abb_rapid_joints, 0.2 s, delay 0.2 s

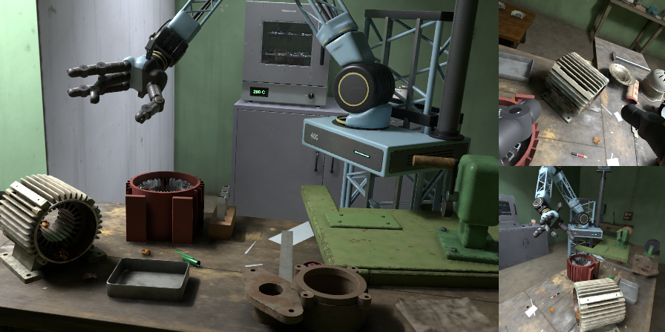R joints 67 34 51 121 -103 -34 113, 734 -70 281, 66 61 -44, 74 -59 31, 90, tips 0 -58 176, 30 125 157, 0 56 178, -30 125 157. Torso joints 475. Camera 1069 1130 505, -48 -83 -28, -87 49 5
MoveAbsJ [66.9,33.8,50.6,120.7,-102.6,-33.7,113.1], vmax, fine, tool0;
g_MoveTo 90.4;
Set_thumb [0.0,-58.0,175.8];
Set_index [30.3,124.9,156.7];
Set_middle [0.0,55.6,178.3];
Set_ring [-30.3,124.9,156.7];
Set_torso [474.9];

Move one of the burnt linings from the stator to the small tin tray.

MoveAbsJ [68.5,38.1,62.9,123.9,-94.9,-15.5,104.0], vmax, fine, tool0;
Set_thumb [0.0,-57.6,175.8];
Set_index [30.3,124.7,156.9];
Set_ring [-30.3,124.7,156.9];
